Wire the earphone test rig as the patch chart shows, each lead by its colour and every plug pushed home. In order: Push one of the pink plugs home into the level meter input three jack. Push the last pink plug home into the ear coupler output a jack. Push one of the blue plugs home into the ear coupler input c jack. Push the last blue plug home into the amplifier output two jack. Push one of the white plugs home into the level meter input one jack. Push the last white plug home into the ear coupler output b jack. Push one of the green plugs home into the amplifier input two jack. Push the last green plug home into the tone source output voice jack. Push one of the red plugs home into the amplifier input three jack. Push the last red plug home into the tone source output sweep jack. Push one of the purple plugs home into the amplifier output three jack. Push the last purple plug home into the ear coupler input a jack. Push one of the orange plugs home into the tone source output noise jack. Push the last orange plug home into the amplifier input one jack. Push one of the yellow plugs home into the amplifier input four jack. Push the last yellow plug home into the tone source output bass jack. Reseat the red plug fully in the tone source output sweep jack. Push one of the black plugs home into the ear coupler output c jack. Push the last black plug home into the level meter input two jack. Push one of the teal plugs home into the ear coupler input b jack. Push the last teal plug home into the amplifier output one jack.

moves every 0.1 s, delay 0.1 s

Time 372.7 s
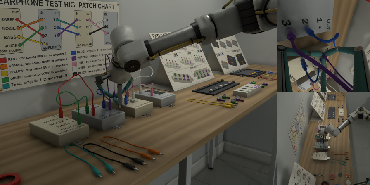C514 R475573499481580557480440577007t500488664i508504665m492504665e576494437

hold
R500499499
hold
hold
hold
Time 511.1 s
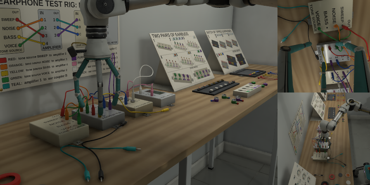C514 R468562453500600500479500598099t500444699i548528700m452528699e560476463

R501492498
R500492499
R500492499
R500491499
R500491499
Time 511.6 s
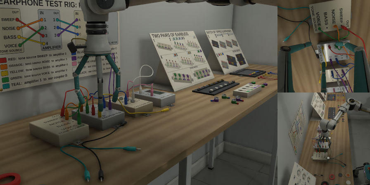C514 R468559453500600500479500598099t500444699i548528700m452528699e560475462

R500491499
R500491499
R500491498
R500491498
R500491498
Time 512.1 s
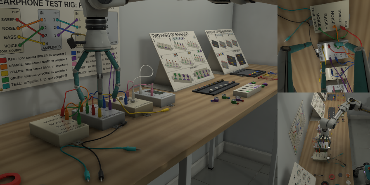C514 R468556453500600500479500598099t500444699i548528700m452528699e560473462

R501491498
R501491498
R501492498e499495498
R500492499
R500492499
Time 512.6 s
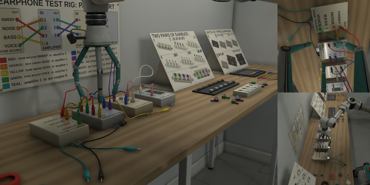C514 R469553453500600500479500598099t500444699i548528700m452528699e560471462

R500491499
R500491498
R500491498
R500491498
R500492499
